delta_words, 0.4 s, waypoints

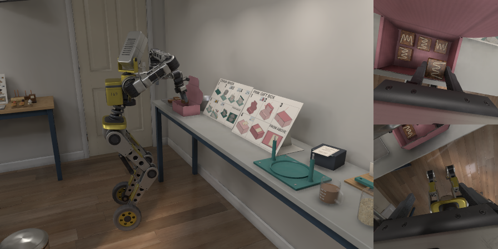R -230 376 2203, 0 100 0, 25 0 -97, 110. L -19 519 2220, 30 95 13, 41 0 -91, 44. Base. Camera 632, 0 31 95, 100 1 0

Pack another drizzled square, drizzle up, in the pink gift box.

R right 1 near 1 L right 10 down 39 near 1 tipaway 0 close 5 B500500500
